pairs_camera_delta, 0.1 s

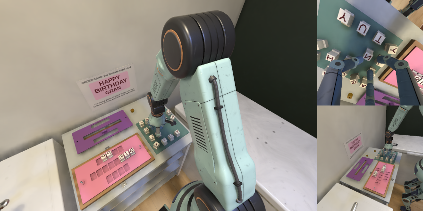R -8 140 759, -1 68 73, -82 42 -40, 38, tips 0 -27 146, 23 13 147, -23 13 147. Base. Camera 1544, 0 -68 -73

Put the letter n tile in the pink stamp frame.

position x=+5 y=+4 z=+10 rotation rx=+0.2 ry=+0.3 rz=-0.3 grip=-1 thumb thumb_x=+0 thumb_y=+0 thumb_z=+0 index index_x=-1 index_y=+0 index_z=+0 middle middle_x=+0 middle_y=+0 middle_z=+0
